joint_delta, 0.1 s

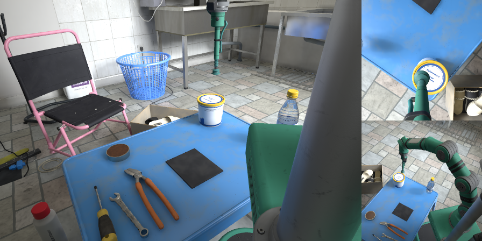R joints -26 31 21 72 -18 67 8, 615 275 634, -1 -1 -100, 0 100 -1, 40. Torso joints 306. Camera -199 245 889, 86 18 -49, 18 -98 -4

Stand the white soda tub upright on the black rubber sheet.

R504571494441506482502500
